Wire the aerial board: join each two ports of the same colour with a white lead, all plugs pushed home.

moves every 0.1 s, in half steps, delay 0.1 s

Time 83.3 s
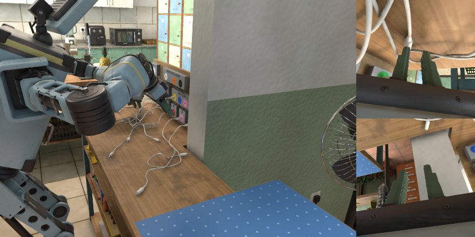C521 R496589494551582525456500590028e451557406 L446640664518582555405500531020e363579654

L506516499
L500516500
L500510500500500500480e503498499
L503506499
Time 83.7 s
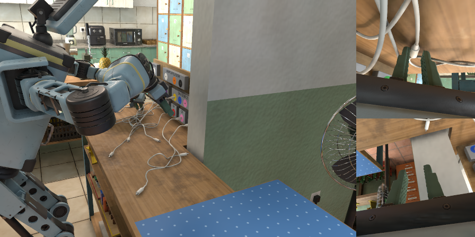C521 R496589494551582525456500590028e451557406 L448643663518582554405500531020e366581653

hold
L503500499
hold
hold
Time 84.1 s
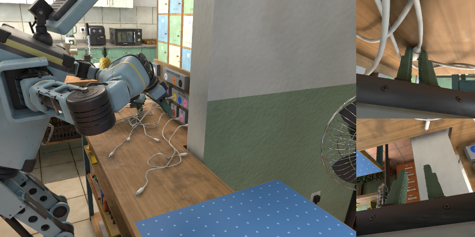C521 R496589494551582525456500590028e451557406 L449644663518582555405500531012e366581652

hold
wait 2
L493486481
L483468459500502500500
L472452440501504498500
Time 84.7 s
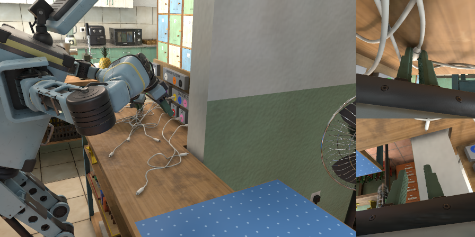C521 R496589494551582525456500590028e451557406 L448643661518582554405500531012e366580653

L463442427500510500500
L456438423500520500500e474472515
L456436427500528500500
L464438437501534503500
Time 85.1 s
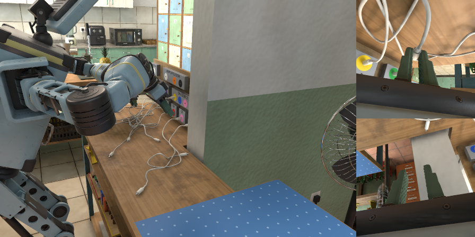C521 R496589494551582525456500590028e451558406 L441631647523582553408501539012e361576655

L474442451501536503500
L494448468500538500500
L516454486500538500500
L541460507500538500500
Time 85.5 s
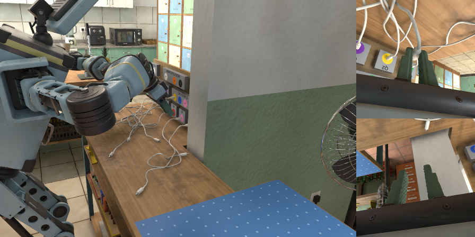C521 R496589494551582525456500590028e451558406 L435618636536581545422500562012e354571658

L561464519500538500500e502476501
L580472531500538500500e513480499
L593480539500536500500e530488493
L597488544500528500500
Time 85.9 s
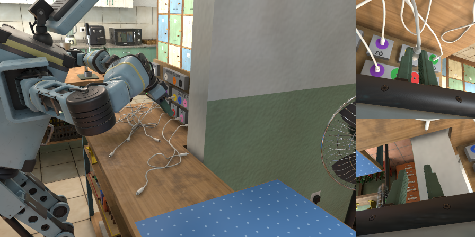C521 R496589494551582525456500590028e451558406 L448610639547582534443500582012e354566659

L595494545500518500500
L578500537
L556502528
L528502515
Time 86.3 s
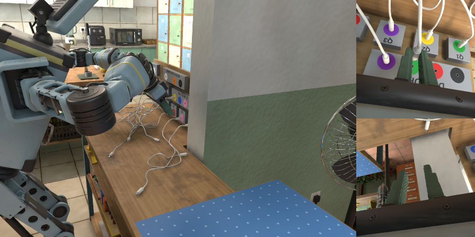C521 R496589494551582525456500590028e451558406 L468609648551582526455500589012e365566655

hold
hold
hold
L508502510498504503500
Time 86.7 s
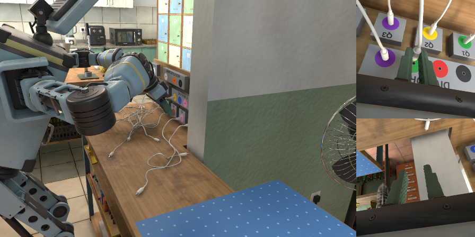C521 R496589494551582525456500590028e451558406 L471609650552582526455500589012e368567654

L516502520496506507500
L519500519497504505500
L517500511
L515500507
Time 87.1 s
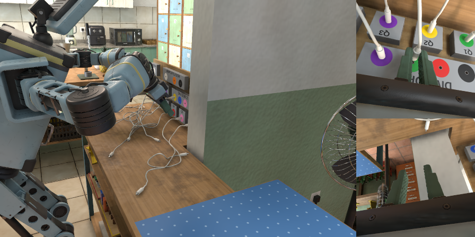C521 R496589494551582525456500590028e451558406 L474609653550584523458500591012e370566653

L513500506e512492496
L515500507
L516498508
L520498510
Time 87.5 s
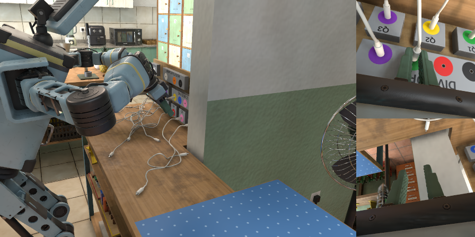C521 R496589494551582525456500590028e451558406 L477609655549584524457500590012e373565652

L523498512
L526500511
L526500511
hold
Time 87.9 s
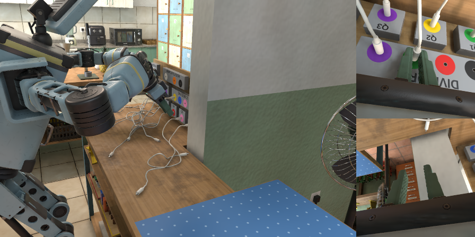C521 R495589494551582525456500590028e451558406 L478609655547585523457500590012e376565651

L520500510
L507500504
L495500497
L493500496
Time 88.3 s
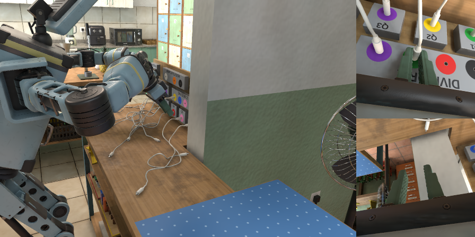C521 R496589494551582525456500590028e451558406 L479609656548585523457500590012e376565651

hold
hold
hold
L506498501
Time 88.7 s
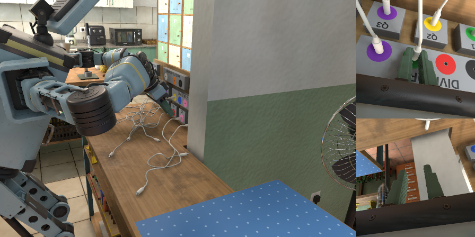C521 R496589494551582525456500590028e451558406 L479609656550583524457500590012e374566651

L517500506
L523500512
L526502514
L528500513
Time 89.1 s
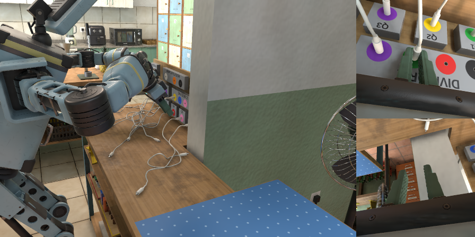C521 R495589494551582525456500590028e451558406 L479609656548585523458500591012e376566650

L524500510
hold
L520500510
L508500503
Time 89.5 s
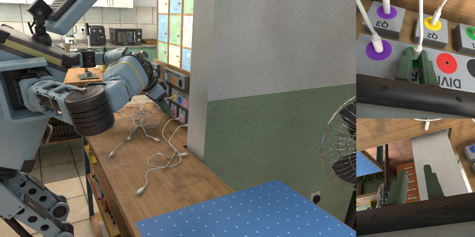C521 R495589494551582525456500590028e451558406 L480609656547585523457499590012e377566650

L497500498
L495500497
hold
hold
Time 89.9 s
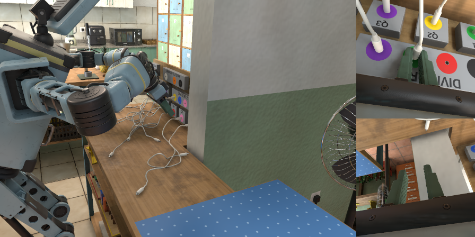C521 R496589494551582525456500590028e451558406 L480609656550584524458500591012e375566651

hold
L496500495500500500516
hold
hold
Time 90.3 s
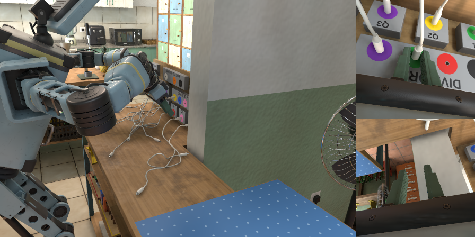C521 R496589494551582525456500590028e451558406 L479609655550583524457500591026e375566651

hold
R502502501 L498498499
R506506499500504500500 L492482486
R511512497501506498500 L486464465500504500500e490478505
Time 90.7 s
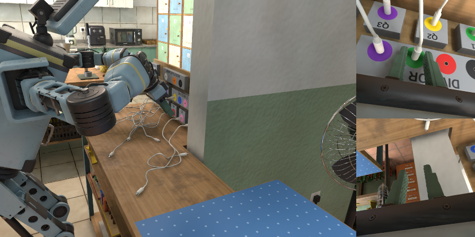C521 R496589494551582525456500590028e451558406 L478609655550583524457500590028e374566651

R514516497500510500500 L488458436500516500500
R518518494500514500500 L494462411500528500500
R521522497500514500500 L502472395500536500500
R522522495500514500500 L511476389500538500500
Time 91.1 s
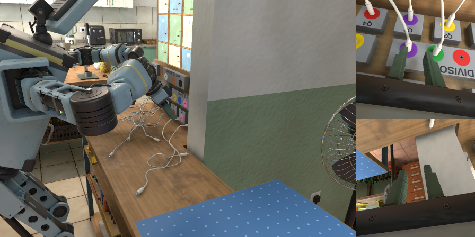C521 R500593493554582521464500593028e452558407 L476600640553583516471499596028e373563652

R522524495500514500500 L516482385500536500500e531490484
R525526494500514500500e510502511 L518488384500532500500e537490478
R527528495500516500500 L517490386498530499500e542494474
R528526496500516500500 L519492387498530499500e544496471
